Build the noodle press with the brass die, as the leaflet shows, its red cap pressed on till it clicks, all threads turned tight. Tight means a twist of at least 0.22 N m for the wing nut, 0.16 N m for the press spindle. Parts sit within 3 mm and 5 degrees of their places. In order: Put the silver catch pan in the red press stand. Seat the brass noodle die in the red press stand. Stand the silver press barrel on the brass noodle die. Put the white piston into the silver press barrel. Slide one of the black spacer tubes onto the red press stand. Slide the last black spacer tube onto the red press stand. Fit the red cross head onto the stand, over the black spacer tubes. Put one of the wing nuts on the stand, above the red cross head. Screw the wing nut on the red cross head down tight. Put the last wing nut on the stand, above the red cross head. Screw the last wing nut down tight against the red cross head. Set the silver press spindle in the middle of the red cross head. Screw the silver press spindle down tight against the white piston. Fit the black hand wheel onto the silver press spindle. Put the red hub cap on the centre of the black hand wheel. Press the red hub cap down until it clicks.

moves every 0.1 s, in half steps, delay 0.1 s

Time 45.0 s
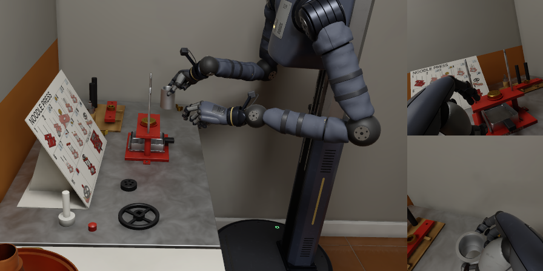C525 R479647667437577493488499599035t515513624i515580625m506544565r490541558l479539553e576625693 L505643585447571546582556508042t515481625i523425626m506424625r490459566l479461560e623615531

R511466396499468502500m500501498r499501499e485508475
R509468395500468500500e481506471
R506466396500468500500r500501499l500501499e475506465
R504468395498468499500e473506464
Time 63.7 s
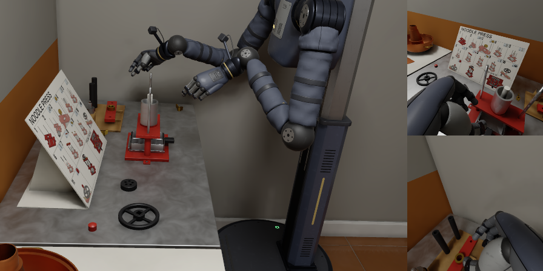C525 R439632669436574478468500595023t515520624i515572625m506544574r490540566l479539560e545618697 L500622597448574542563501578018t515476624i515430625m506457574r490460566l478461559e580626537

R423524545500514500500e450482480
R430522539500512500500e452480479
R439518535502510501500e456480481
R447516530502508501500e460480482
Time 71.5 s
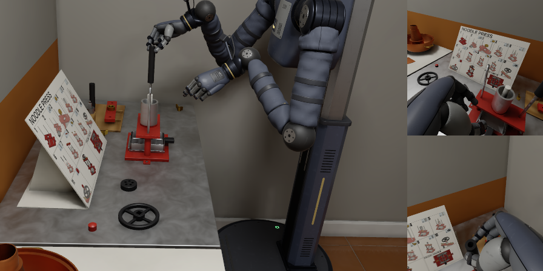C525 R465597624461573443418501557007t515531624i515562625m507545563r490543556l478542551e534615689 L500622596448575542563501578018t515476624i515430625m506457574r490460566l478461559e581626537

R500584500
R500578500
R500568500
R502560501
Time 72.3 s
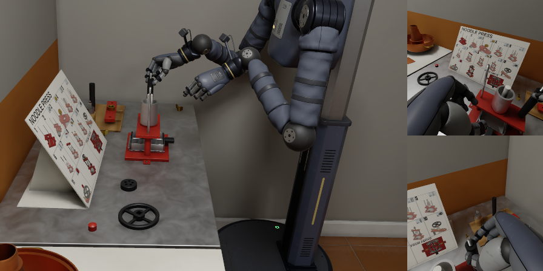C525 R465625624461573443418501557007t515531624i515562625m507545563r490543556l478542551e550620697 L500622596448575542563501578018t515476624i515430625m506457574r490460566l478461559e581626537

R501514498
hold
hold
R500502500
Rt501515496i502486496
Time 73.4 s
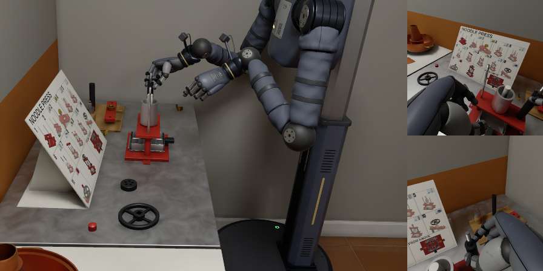C525 R465628624461573443418501557011t516529624i515565625m507545563r490543556l478542551e552620697 L500622596448575542563501578018t515476624i515430625m506457574r490460566l478461559e581626537

Rm500498507l501498505
Ri500503500m500499507r500498507l500499504
Rm500500506r500500504
Ri500501500r500500503l500500502
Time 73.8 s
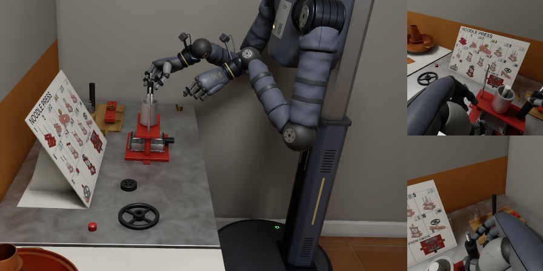C525 R465628624461573443418501557020t515522624i515571625m507543570r490541561l478540555e552620697 L500622596448575542563501578018t515476624i515430625m506457574r490460566l478461559e581626537

Rm499500503r500500502
Rr500500502
Rr500500502l500500502
hold
R501496503t500495500i500504500r500499501
R504478520500502500500l501499501
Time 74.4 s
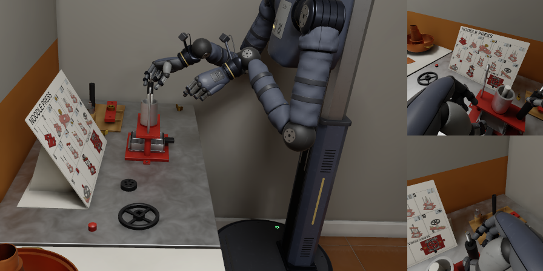C525 R465628624461573443418501557021t515522624i515572625m506543574r490541565l478540559e552620697 L500622596448575542563501578018t515476624i515430625m506457574r490460566l478461559e581626537

R502462541500506500500
R475462559500514500500e485486522
R441472567500522500500e469486509
R418484567500528500500e462488497
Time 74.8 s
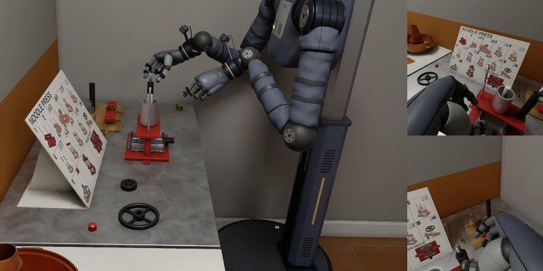C525 R463622631458572445421501561027t515517624i515576625m506543574r490540566l479539560e551619700 L501622596448574542563501578018t515476624i515430625m506457574r490460566l478461559e581626537

R413494564502530501500e461490488
R414508563502528501500e464492482
R416520563500528500500e467492482
R418532562500528500500e468492478 L502500501
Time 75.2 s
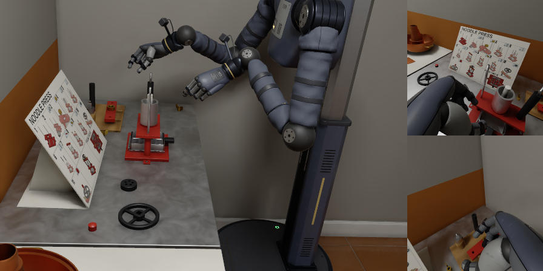C525 R445621646448573455435500576028t515517624i515576625m506543574r490540566l479539560e543616698 L500622596448575542563501578018t515476624i515430625m506457574r490460566l478461559e581626537

R420540559502528501500e468492475
R425546553502526501500
R432548547500524500500
R441546543500520500500
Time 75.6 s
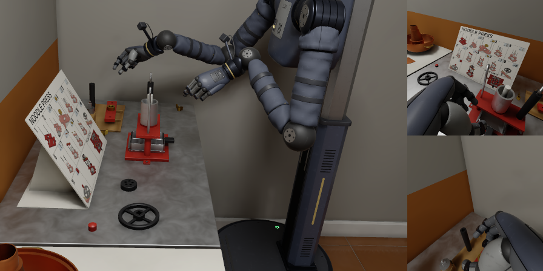C525 R426630660440573468453500588028t515517624i515576625m506543574r490540566l479539560e534614692 L500622596448575542563501578018t515476624i515430625m506457574r490460566l478461559e581626537

R448542539502518501500
R456536532502516501500
R465530525500512500500
R480518514500506500500
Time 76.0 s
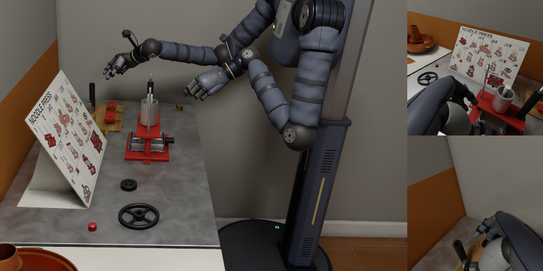C525 R416638668436573475463500593028t515517624i515576625m506543574r490540566l479539560e530613688 L501622597448575542563501578018t515476624i515430625m506457574r490460566l478461559e581626537

R493506505
hold
hold
R486514493500502500500t500503500i500498500
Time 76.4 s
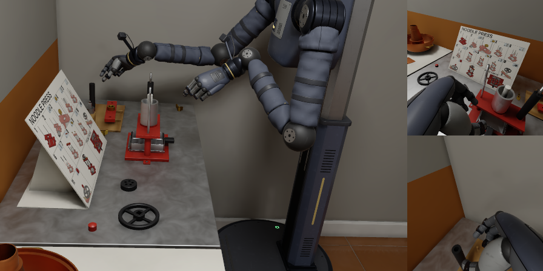C525 R413640670436573477466500594028t515517624i515576625m506543574r490540566l479539560e528612686 L501622596448575542563501578018t515476624i515430625m506457574r490460566l478461559e581626537

R469528487t500509499i500492499m500500499r500501499l500500499
R463532484t500503500i500498500m500501500r500501500l501500500
R469530487t500509499i500491499m500501499r500500499l500500499
R474526490t500498500i500501500m500500501r500500501l500500501
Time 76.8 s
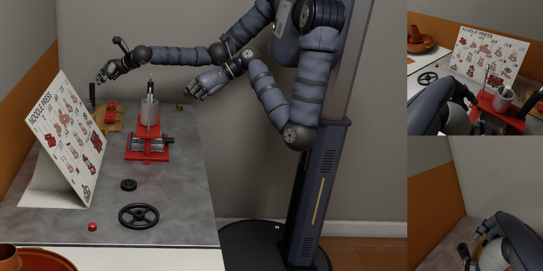C525 R408645668436573477467500594020t515523624i516571625m506543573r490540565l479539559e524610681 L500622596448575542563501578018t515476624i515430625m506457574r490460566l478461559e581626537

R481520493t500505499i500494499m501500500r500500499l500500499
R491512496t499496501i499503501m500500501r500500501l500500501
Rt500497501
R500500500
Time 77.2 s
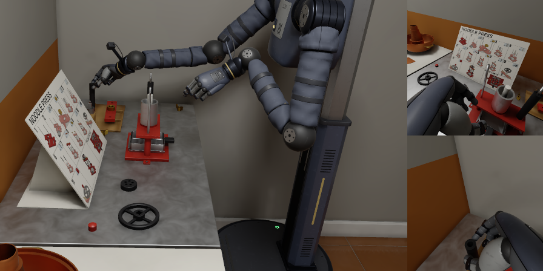C525 R404649666436573477467500594018t515524624i515570625m506543574r490540566l479539559e520607677 L500622596448575542563501578018t515476624i515430625m506457574r490460566l478461559e581626537

Rt500499500i500501500
Rt500505500i500494500
Rt500506500i500493500
Ri500493500
Rt500504500i501493499
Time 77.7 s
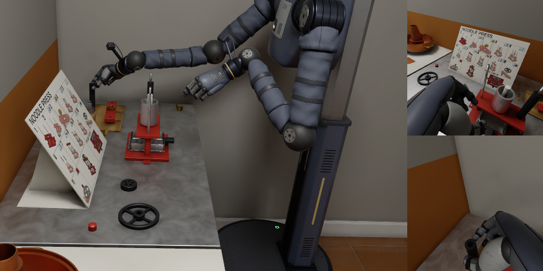C525 R404649666436573477467500594013t515527624i515566626m506544574r490540566l479539560e520607677 L501622596448575542563501578018t515476624i515430625m506457574r490460566l478461559e581626537

Rt500504500i501493500
Rt500504500i501494500
Rt500504499i500495499r500500499l500500499
Rt501512496i502488495m500500497r500500497l501500498
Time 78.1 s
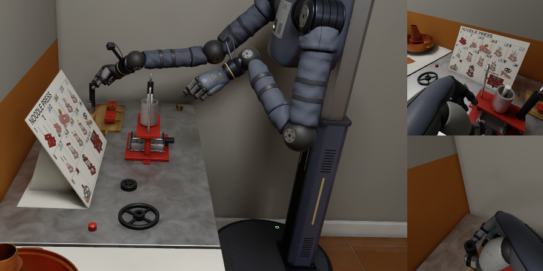C525 R404649666435573477467500594009t515528625i516562627m506544574r490540566l479539560e520607677 L501622596448575542563501578018t515476624i515430625m506457574r490460566l478461559e581626537

Rt502519493i503482492l501500497
Rt502520493i503482492m500500497r500500497
R500494500t502521494i503481493m500500497r500500497l501500497
R500474500t502520494m500500497r500500497e497496512
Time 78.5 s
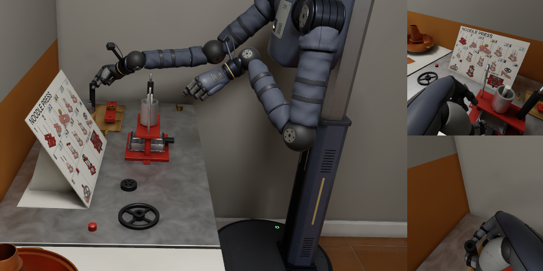C525 R404649666436573477467500594007t515530624i516560625m506544571r490540563l479539557e520607677 L500622596448575542563501578018t515476624i515430625m506457574r490460566l478461559e581626537

R502454496m500500497r500500497l500500498
R515438483501494498500i501479492m500500497r500500497l500500498
R530436466501486498500
R543438448500480500500t503519494m500500497r500501498l500501498
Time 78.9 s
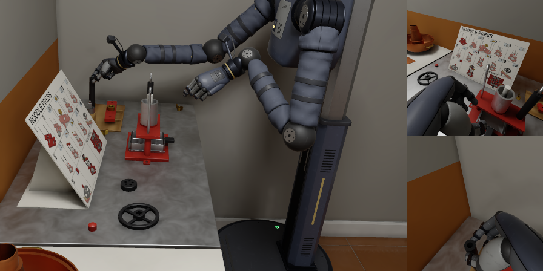C525 R405641665436573476465500594007t515531624i517561626m506544568r491540560l479539554e520607680 L500622597448575542563501578018t515476624i515430625m506457574r490460566l478461559e581626537

R551444436500476500500e526518524
R557448430500472500500i504480492m500500497r499501498e524514523
R557450430500472500500e523512518
R557448430500472500500m500501498r500501499l500501499e516508512
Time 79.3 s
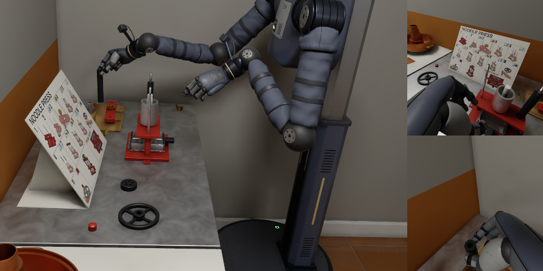C525 R417627650442573465448500585007t515530624i516561626m506544564r490541557l479540552e527611685 L500622596448575542563501578018t515476624i515430625m506457574r490460566l478461559e581626537

R557448430500470500500e511506510
R556446432500470500500e505502507
R557448430498472499500r499501499l500501499e501500503
R555450429498472499500
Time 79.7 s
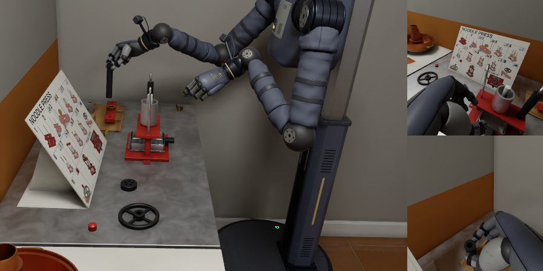C525 R429616634451573453431500572008t515530624i517560626m506545562r490542557l478541551e528612686 L501622596448575542563501578018t515476624i515430625m506457574r490460566l478461559e581626537

R554448431500470500500
R555448429500470500500
R557448430500472500500
R555446429500472500500e481490484
